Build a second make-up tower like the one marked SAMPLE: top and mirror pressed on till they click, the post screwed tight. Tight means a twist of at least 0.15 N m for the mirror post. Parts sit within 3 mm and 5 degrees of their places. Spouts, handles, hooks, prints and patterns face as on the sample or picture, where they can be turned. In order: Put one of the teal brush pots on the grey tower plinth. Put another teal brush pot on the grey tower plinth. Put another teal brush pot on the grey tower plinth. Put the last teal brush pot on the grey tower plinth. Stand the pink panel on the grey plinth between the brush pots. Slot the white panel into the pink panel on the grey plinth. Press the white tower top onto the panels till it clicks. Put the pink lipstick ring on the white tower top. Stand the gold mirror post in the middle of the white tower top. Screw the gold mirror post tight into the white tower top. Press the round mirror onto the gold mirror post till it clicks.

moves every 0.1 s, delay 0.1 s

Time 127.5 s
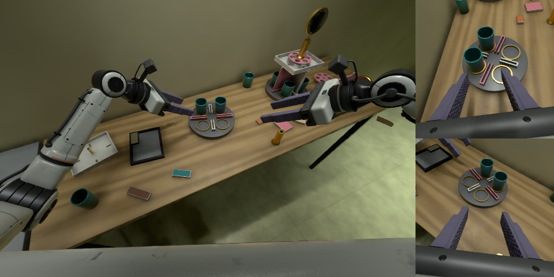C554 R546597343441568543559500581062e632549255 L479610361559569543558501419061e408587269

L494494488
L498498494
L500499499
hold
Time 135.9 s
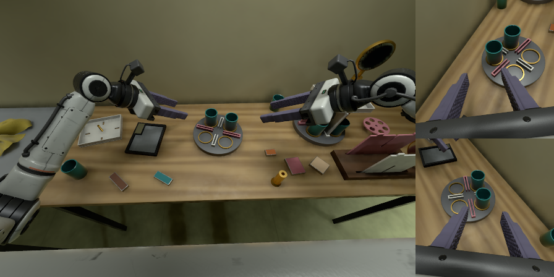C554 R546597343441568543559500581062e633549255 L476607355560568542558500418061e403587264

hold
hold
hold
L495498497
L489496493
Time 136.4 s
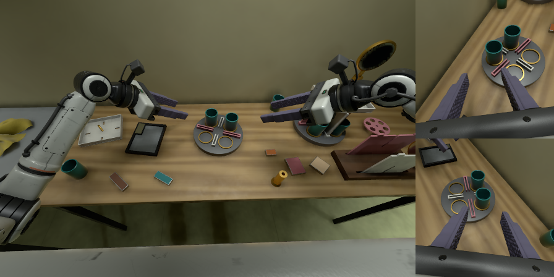C554 R547597343441568543559500581062e632549255 L476607355560568542558500418061e403587264

L479493488500499500500
L471489483500498500500
L463487479500498500500
L460487477500498500500
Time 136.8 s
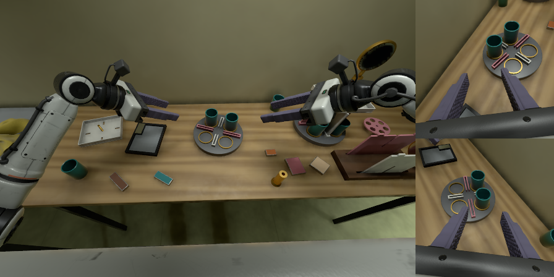C554 R546597343441568543559500581062e632549255 L467603350559568543559500419061e396586258

L459487477500497500500
L458487477500497500512
L457490477499496500500
L456492477499495501518
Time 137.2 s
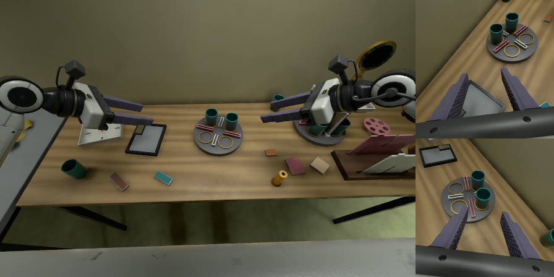C554 R546597343441568543559500581062e632549255 L449597339557568546563501422061e384581245

L456496477499493501500
L457500476499492500500
L458504475500491500500
L458507474500489500500
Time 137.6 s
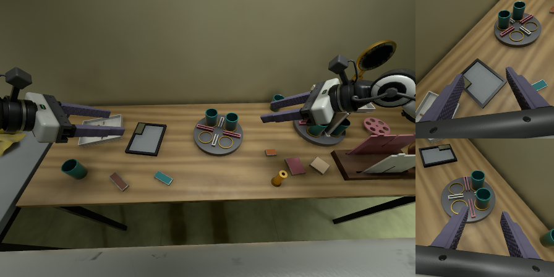C554 R546597343441568543559500581062e632549255 L430595328551569551570500429079e375574226

L459512474499488500500
L460517474499487500500
L460522474499485500500
L460526475499484500500
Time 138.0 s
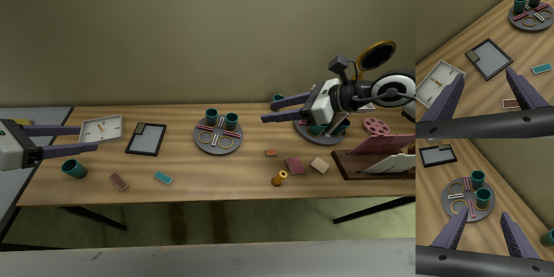C554 R546597343441568543559500581062e632549255 L412600317542569559582500442079e379578206

L461529477499484501500
L463530478499484501500
L467528479498486501500
L471526482498487500500
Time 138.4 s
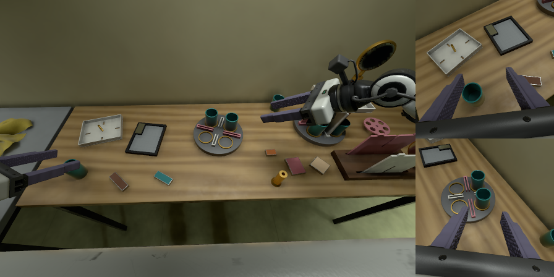C554 R546597343441568543559500581062e632549255 L395611306526569567593500463079e392584190

L479519488499490500500
L487512492499494501500
hold
L499502499
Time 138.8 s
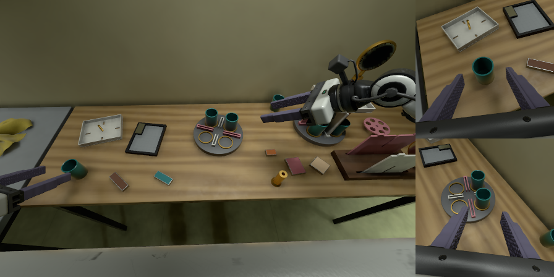C554 R546597343441568543559500581062e632549255 L386620300516571569597500477079e399586184

L500500500500500500500
L500500500
L500501501
L501504504
L502507508
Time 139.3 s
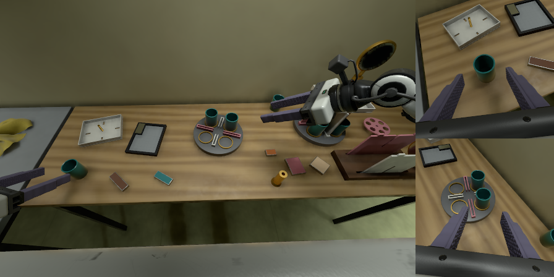C554 R546597343441568543559500581062e632549255 L385620300515571569598500478079e399586183

L503514515
L505520520
L505520520
L504517518501500499485
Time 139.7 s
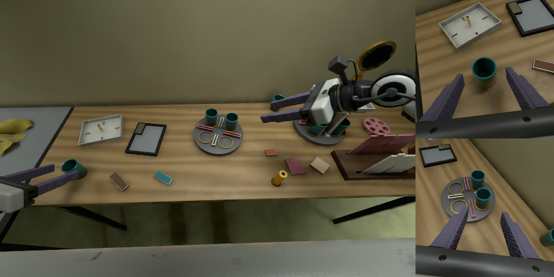C554 R546597343441568543559500581062e632549255 L387626306516571569597500478079e398589188

L503513513
L503509508
L502504504
hold
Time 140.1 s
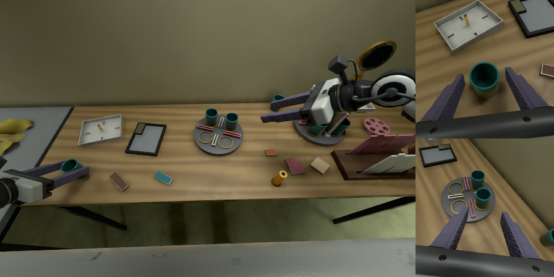C554 R546597343441568543559500581062e632549255 L388633312516570569597499478067e398592193

hold
L499500499500500500474
hold
L500500500
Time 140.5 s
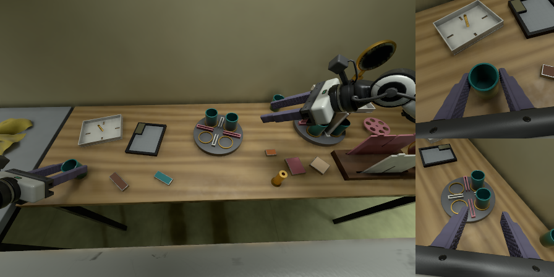C554 R546597343441568543559500581062e632549255 L388633312516570569597500478046e398592194

hold
hold
L500500500500500500490
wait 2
L500494500
L503487500
L515483501501503500500
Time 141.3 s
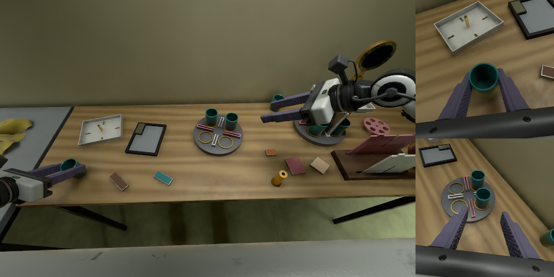C554 R546597343441568543559500581062e632549255 L388631312516570569598500478046e398592194

L530483503503505500500
L543488504504507500500e505502497
L550494504504508499500
L553497506505508499500
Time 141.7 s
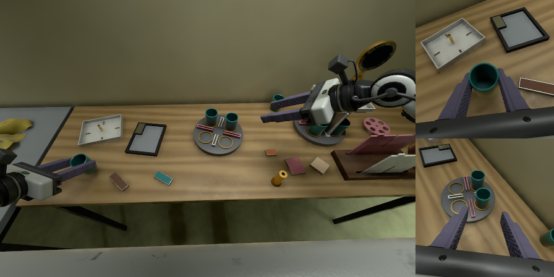C554 R546597343441568543559500581062e632549255 L403625314522567571595501470046e399592193

L553498507505507499500
L553499508504505499500
L552500510504503498500
L551499512504502498500e538522511
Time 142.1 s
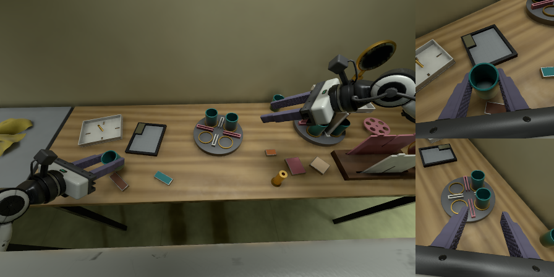C554 R546597343441568543559500581062e632549255 L426624317528562573592502462046e406597194

L550498514504502499500e551524515
L549496517503503499500e549521521
L549494520502505499500
L547493522502506499500
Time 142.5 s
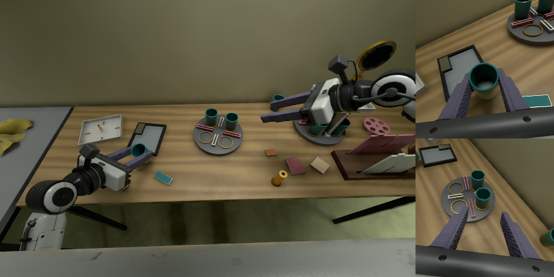C554 R546596343441568543559500581062e632549255 L448623325532558575591503458046e426607201

L546492523501507499500e531509534
L546492523499509500500e530507540
L547491522497510501500e520503544
L547492520495510502500e514500547
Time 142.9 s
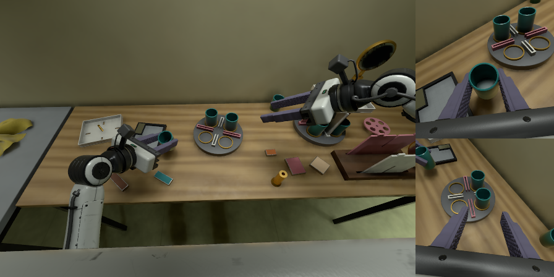C554 R546596343441568543559500581062e632549255 L469620335541558570585503448046e438611217

L547493519494511503500e513497550
L547494518493512503500e514493551
L546497517493512503500e514489548
L537505514495509503500e512489535
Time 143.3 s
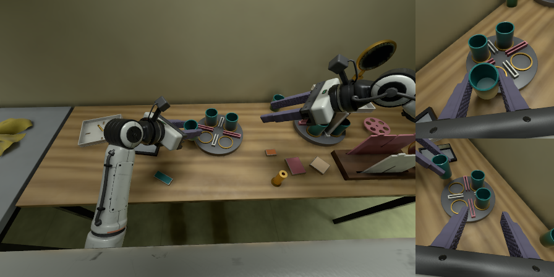C554 R546596343441568543559500581062e632549255 L490617344550566556575500434046e445610239

L526513510496507503500
L514515505
L504513501
L500509499
